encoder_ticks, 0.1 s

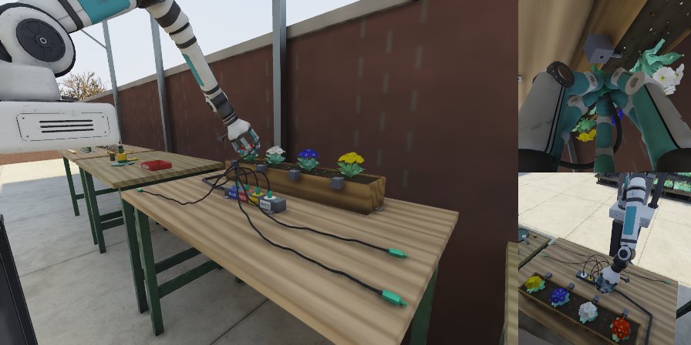R joints -18 46 95 -60 29 100, 723 110 978, 49 -28 -83, 72 -42 56, 11, tips 0 -16 144, 13 -5 148, 8 10 145, -8 10 145, -13 -4 148. Torso joints 791. Base. Camera 27 -643 1119, 68 70 -22, 72 -70 -3
1841,2572,3123,1360,2373,3189,11,0,-16,144,13,-5,148,8,10,145,-8,10,145,-13,-4,148,791,0,0,2048

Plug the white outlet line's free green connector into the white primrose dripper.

1846,2604,3105,1242,2367,3279,0,0,-5,138,-14,5,129,-6,-7,131,6,-7,131,13,5,129,791,0,0,2048
